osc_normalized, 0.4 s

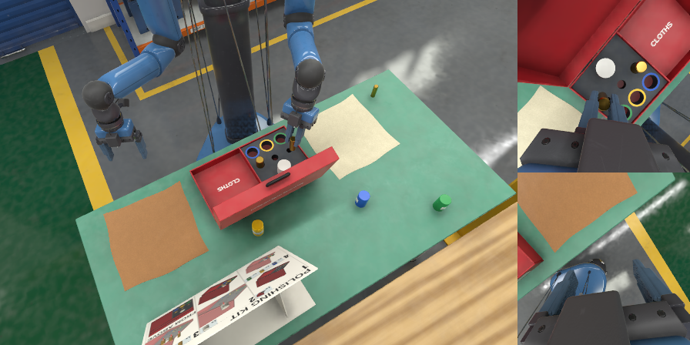R 354 -390 942, 19 -3 -98, -15 -99 0, 94. L 419 117 948, 25 -22 -94, -67 -74 -1, 20. Base. Camera 998 -77 1843, -48 7 -88, 20 98 -4

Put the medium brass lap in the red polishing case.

[0.000, 0.000, 0.000, 0.000, 0.000, 0.000, -1.00, -0.060, -0.300, -0.171, -0.005, -0.004, 0.184, 0.80, 0.000, 0.000, 0.000]
